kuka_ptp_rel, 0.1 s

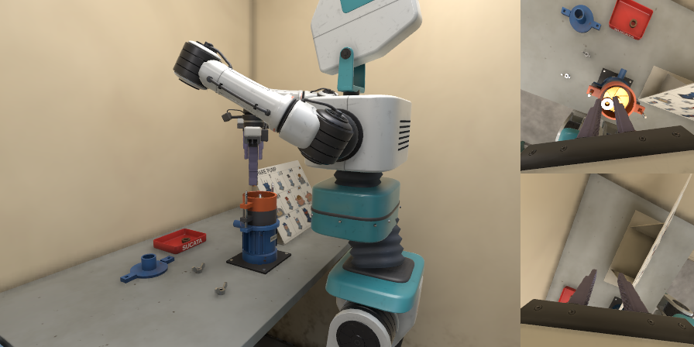R joints 115 37 -110 65 -70 95 -80, 566 -301 303, 0 0 -100, -97 -26 0, 50. L joints 120 18 -102 108 -63 81 114, 357 25 270, 0 1 -100, 49 -87 -1, 27. Torso joints 399. Base. Camera -190 880 457, 51 -84 -16, -85 -52 1

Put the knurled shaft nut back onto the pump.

L: PTP_REL {A1 -0.50, A2 -1.64, A3 -0.35, A4 -0.91, A5 -0.20, A6 -0.67, A7 1.84}
L: GRIP(0.4)
